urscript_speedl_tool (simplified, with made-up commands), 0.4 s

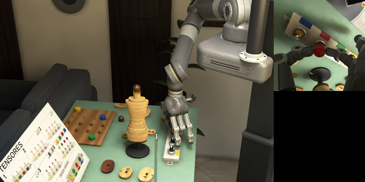R 152 926 1440, 0 100 0, 38 0 -93, 26, tips 0 -25 158, 30 96 176, 0 24 160, -30 95 176. Base. Camera 981, -1 45 89, 100 1 0

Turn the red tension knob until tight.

speedl(in_tool([0.001, -0.001, 0.000, 0.00, 0.00, -1.57]), a=5)
rq_move(207)
set_thumb([0.000, -0.003, 0.001])
set_index([0.000, 0.000, 0.000])
set_middle([0.000, 0.004, 0.000])
set_ring([0.000, 0.000, 0.000])
set_base([0.000, 0.000, 0.000])
